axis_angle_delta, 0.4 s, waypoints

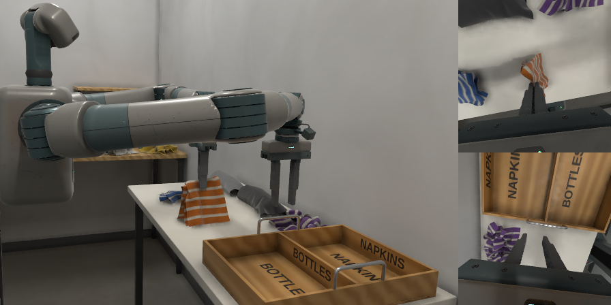R 654 -272 133, 0 0 -100, -100 0 0, 42. L 522 10 122, -1 0 -100, -7 -100 0, 3. Base. Camera 47 -1274 445, 40 90 -16, 92 -40 4

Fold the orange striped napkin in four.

right position: 0.0 0.0 0.0
left position: 0.1 2.0 0.8; rotation: -0.05 -0.66 0.75 0.7; gripper: 0.0
base: 0.0 0.0 0.0
